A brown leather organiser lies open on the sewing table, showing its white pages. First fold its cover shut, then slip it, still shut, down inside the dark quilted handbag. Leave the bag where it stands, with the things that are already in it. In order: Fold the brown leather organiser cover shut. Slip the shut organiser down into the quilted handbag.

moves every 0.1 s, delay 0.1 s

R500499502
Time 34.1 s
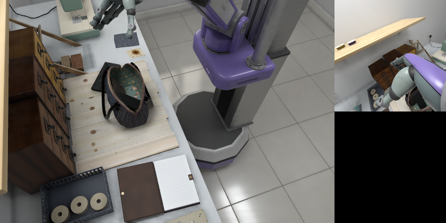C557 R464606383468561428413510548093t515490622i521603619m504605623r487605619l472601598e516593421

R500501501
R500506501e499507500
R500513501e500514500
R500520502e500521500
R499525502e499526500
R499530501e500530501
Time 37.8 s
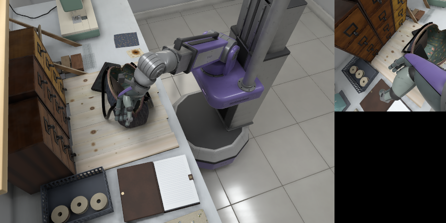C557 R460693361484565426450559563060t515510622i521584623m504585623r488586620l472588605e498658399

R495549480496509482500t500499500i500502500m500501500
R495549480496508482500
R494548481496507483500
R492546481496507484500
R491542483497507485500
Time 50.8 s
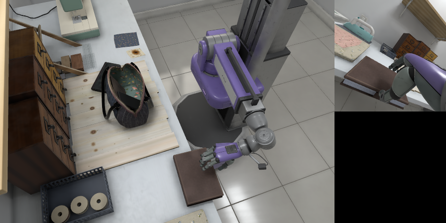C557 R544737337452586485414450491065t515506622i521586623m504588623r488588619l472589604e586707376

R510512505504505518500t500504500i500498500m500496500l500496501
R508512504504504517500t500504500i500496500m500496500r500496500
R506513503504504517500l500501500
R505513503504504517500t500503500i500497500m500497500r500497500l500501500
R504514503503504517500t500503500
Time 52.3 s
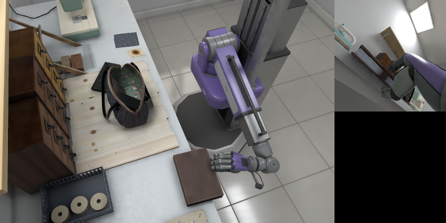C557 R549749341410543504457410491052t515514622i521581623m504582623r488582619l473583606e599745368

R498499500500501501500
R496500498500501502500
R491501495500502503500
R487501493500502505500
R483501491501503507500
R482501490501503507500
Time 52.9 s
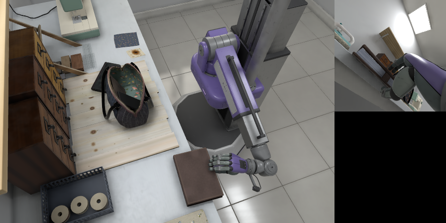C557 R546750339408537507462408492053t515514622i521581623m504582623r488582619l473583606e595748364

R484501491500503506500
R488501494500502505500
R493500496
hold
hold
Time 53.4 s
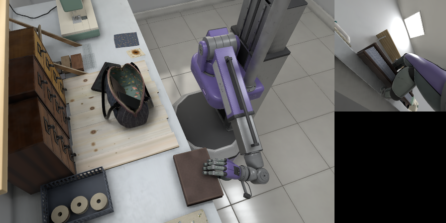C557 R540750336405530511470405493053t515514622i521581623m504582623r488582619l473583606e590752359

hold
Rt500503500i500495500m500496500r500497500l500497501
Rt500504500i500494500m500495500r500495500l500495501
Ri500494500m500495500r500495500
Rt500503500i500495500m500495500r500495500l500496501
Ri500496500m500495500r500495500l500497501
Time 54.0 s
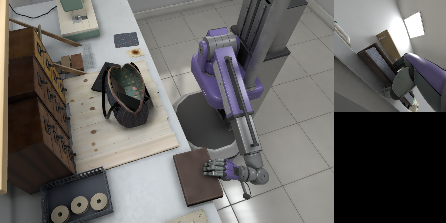C557 R540750335405530511470405493044t515517622i521575623m504577623r488577619l473579607e590752359

Ri500496500m500495500r500495500l500495501
Rt500502500i500501500m500495500r500495500l500495500
Rt500504500i500501500m500495500r500495500l500495500
R499500501t500505500m500499500r500495500l500495500
Rt499505500r500495500l500494500
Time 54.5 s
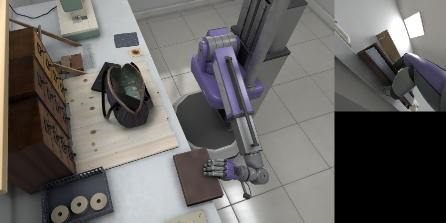C557 R540750335405530511470405493037t516521622i521574623m504571623r488569619l473571608e590752359

Rt499505500m500500499r500495500l500494500
Rt500505500r500500499l500495500
Rt501516495i500491499m500494498r500498499l500502500
Rt504532487i499482497m500488497r500496499
Rt506543477i499474493m500484495r501492498
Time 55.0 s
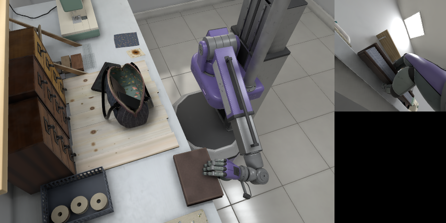C557 R540750336405530511470405492032t515526622i521573623m504571623r487569619l473566608e590752359

hold
Rt506543477i499474493m501483495r501492498l500498500
Rt506543476
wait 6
R498499500
hold
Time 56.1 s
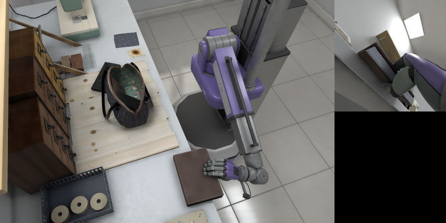C557 R540750335405529511470405492029t516527622i520571623m504570623r488567619l473567608e590753359

hold
hold
R498497501499500498500
R497493501500500496500
R494488500501500493500
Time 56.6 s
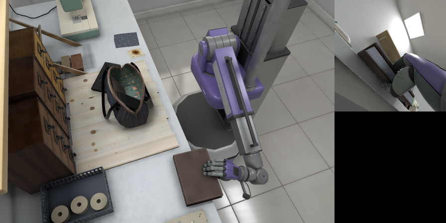C557 R539749335405530511469405492029t516526622i520571623m504570623r488567619l473567608e590751359

R492483499502500490500
R490478498502500488500
R490475498502500488500
R489473499502500488500t504543476r500493498
R488472501503500488500
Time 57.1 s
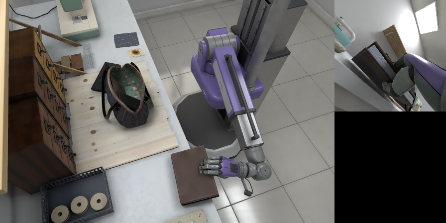C557 R535740334413547513451413488028t517527622i519571623m504570624r488567619l473567608e587734359

R484467507503500489500
R481463512503500490500
R478460518502500491500
R476458522502500491500t502541477m500483493
R474457525502500491500
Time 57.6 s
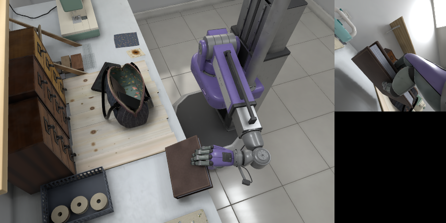C557 R525724341424563515435425484028t517528622i519571623m504570624r487567619l473567608e578711366

R474458525502500492500
R475458525502500492500
R475458526502500492500
R475458527502499492500
R475459527502499493500
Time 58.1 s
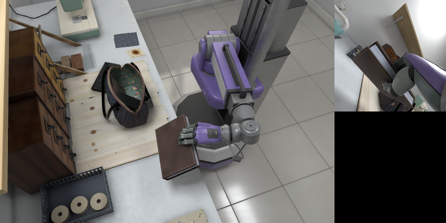C557 R513704353435574518424438481028t517528621i519571623m503569624r487567619l473567608e566688378

R475458527503499493500
R475457527503499493500t501541477i501474492
R475457528502499492500
R475458529502499492500
R474459530503499492500
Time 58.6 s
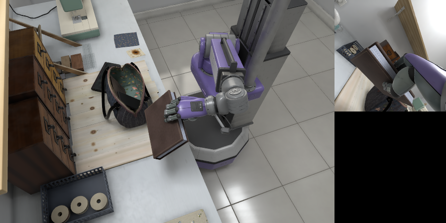C557 R501684367447582519416451477028t515527621i520571623m503569624r487567619l473567608e553666390

R473461530503499492500
R472465532503499491500
R471468533504498490500
R470473536504498489500
R469477536504498489500
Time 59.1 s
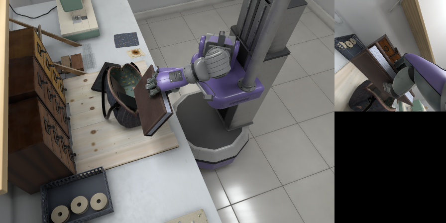C557 R488669382462589523409469472028t515527621i520571623m503570624r487567619l473567608e538647402

R467482538505498488500
R465484539505498488500
R463486541505498487500
R462489541505498486500
R461495540506499485500
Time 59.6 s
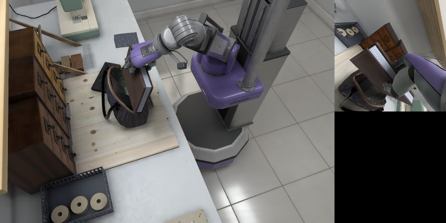C557 R472663402482594529406493467028t515527621i520571623m503570624r487567619l473567608e516634415

R461499540505499486500
R463505536505499487500
R468508532504498489500
R476509524503499491500
R485506516502499495500
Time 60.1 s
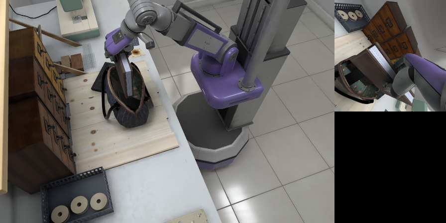C557 R457666417501593535408515465028t515527621i520571623m503570624r487567619l473567608e497630424

R493502508501500498500
hold
R500498501
hold
hold
hold
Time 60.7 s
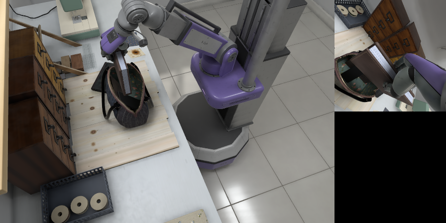C557 R454667420504593537408518465028t515527621i520571623m503570624r487568619l473567608e491631426

hold
R501498501
Rt502541478i501475493
R501497501
R501497501
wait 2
R499500501501501498500
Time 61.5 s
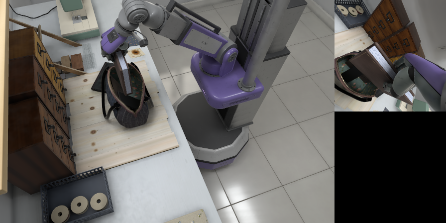C557 R454667420504593537408518465028t515527621i521571623m503570624r487568620l473567608e491631426

R498503501501502495500
R496509501501503492500
R496514501501503491500
R497520501501503493500
R499526501
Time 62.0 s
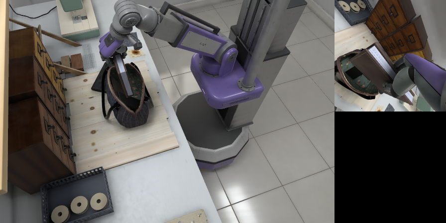C557 R453673420517591538409529469028t514527621i521571623m503570624r487568620l473567608e485634424

R500529501500501498500
R500531501
R499530500501500497500
R499530500501500496500
R499528500501500495500i499476493m501482492
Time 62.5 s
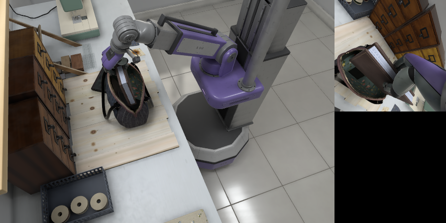C557 R453689420521590539411534470028t514527621i521571623m503570624r487568620l473567608e483647424

R500527501501500495500
R501525501502500496500
R503523502502500496500
R505522502501500496500
R506521503501500496500
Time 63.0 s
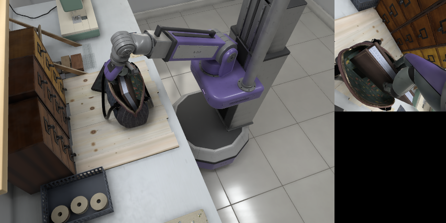C557 R454702420528587541414541472028t515527621i521571623m503570623r487568620l473567608e481658424

R506519503501500497500t507544475i500472492m501482494r501493498
R505517502501500497500l499497500
R504515502500500497500
R503514502500500497500t505545474i498471491m501481493l500497500
R503512502501500497500
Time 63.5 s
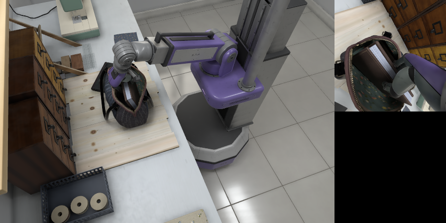C557 R456711421532585542416546472028t517528622i523571623m504570624r488568619l472565608e481664424

R502510501
R502508501
R501505501500500499500
hold
hold
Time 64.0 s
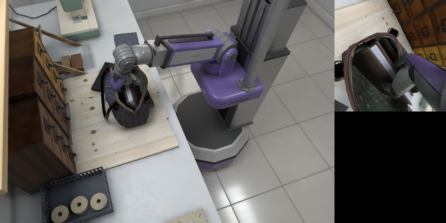C557 R457715421535583543417549472028t517527622i522571623m504570624r488568619l472565608e481668424

hold
R500500501
hold
hold
R500498501500500500500
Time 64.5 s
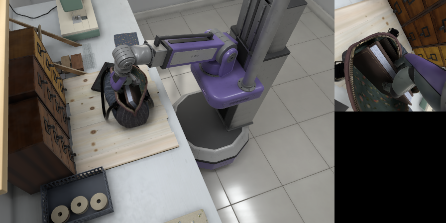C557 R457715421535583543417549472028t517527622i522571623m504570624r488568619l472565608e481668424

hold
hold
hold
hold
hold
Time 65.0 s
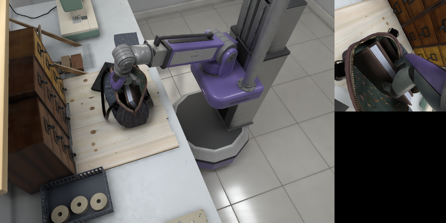C557 R457715421535583543418549472028t517527622i522571623m504570624r488568619l472565608e481668424

hold
hold
Rt505544476m500482494r500494498l500498500
Rt503534485i498480495m500487495r500498499l500502500
Rt500510496i499496499m500500498r500506500l500508500
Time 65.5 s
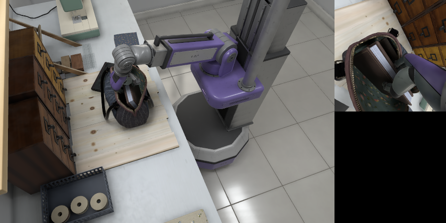C557 R457715421535583543418549472028t517527622i521571623m504570624r488568619l472565608e481668424

Rt498491500i500507500m500508499r500508500l500515499
Rt498488501i500507500m500509499r500509500l500514499
Rt498486501i500506500m500508499r500507500
Rt499493500i500504499
Rt500498500m500503499
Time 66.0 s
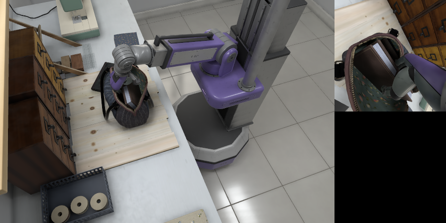C557 R457715421535583543417549472050t515515622i521581623m504580623r488579619l472580607e481668424

hold
Rt500501500i500499500
R500498501i500498501m500499500
R500492501i499497501
R500485501
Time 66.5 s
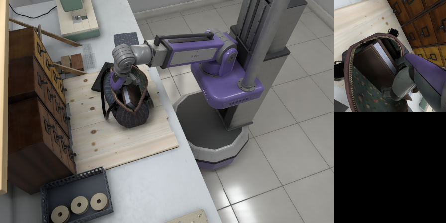C557 R457714421535583543417549472050t515516622i521582623m504581622r488580619l472581607e481667424

R500478501i500496500m500499500
R501474501500500501500i500501500m500501500r500499500
R501468501499500503500t501506499i500498500m500499500r500497500l500498500
R501463502498500506500t501510499i500496500m500498500
R502456502497500511500t501506499i500496500m500498500r500499500l500499500
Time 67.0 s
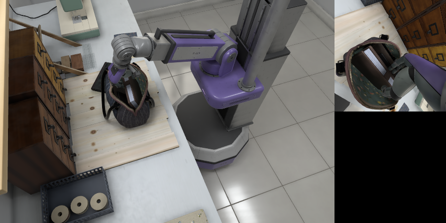C557 R457700421531585542415545472044t515521621i521580623m504579622r488577619l472579607e482656424

R502452502496500515500t500496501i500501500m500502501r500503500l500502500
R503450502495500516500t499489501i500505500m500504501r500506500l501504499
R503453502495500516500t499494501i500501500m500500501r500501500l500501500
R502464502496500513500t500494500i500502500m500502500r500503500l500503499
R501476501497500509500t500496500i500502500m500502500r500503500l500503499
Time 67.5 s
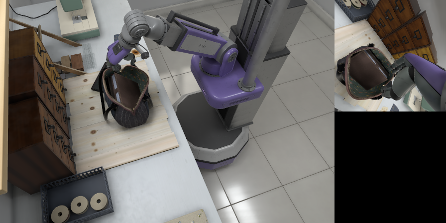C557 R458679422508593535407520469050t515515622i521581623m504580623r488581619l472582606e494641428

R500487501
hold
hold
hold
hold
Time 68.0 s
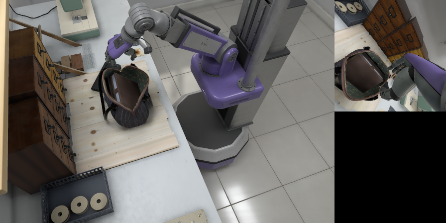C557 R457676422505594534406516469056t515512622i521583623m504583623r488584619l473585606e495639428

hold
hold
hold
hold
hold
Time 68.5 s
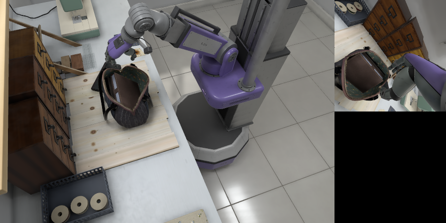C557 R457676422505594534406516469056t515512622i521583623m504583623r488584619l473585606e495639428

hold
hold
hold
hold
hold
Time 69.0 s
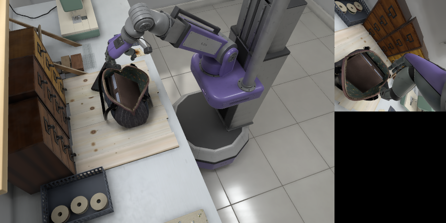C557 R457676422505594534406516469056t515512622i521583623m504583623r488584619l473585606e495639428

done
